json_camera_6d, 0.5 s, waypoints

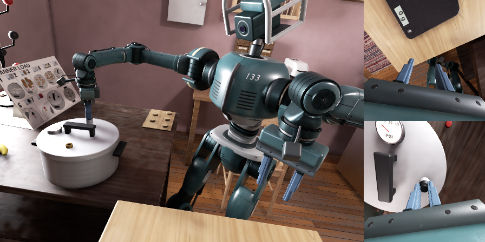R -372 -24 872, -12 89 44, -40 -45 80, 17. L 195 137 461, -12 89 44, -71 -39 59, 48. Base. Camera 588, 12 -89 -44
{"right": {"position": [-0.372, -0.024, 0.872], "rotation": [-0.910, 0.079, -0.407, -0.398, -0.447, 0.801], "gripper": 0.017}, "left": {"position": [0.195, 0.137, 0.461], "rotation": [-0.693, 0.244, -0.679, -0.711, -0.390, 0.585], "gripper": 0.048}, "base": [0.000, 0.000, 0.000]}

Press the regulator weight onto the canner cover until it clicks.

{"right": {"position": [-0.371, -0.027, 0.871], "rotation": [-0.911, 0.089, -0.402, -0.397, -0.450, 0.800], "gripper": 0.009}, "left": {"position": [0.191, 0.137, 0.460], "rotation": [-0.693, 0.248, -0.677, -0.711, -0.388, 0.586], "gripper": 0.048}, "base": [0.000, 0.000, 0.001]}
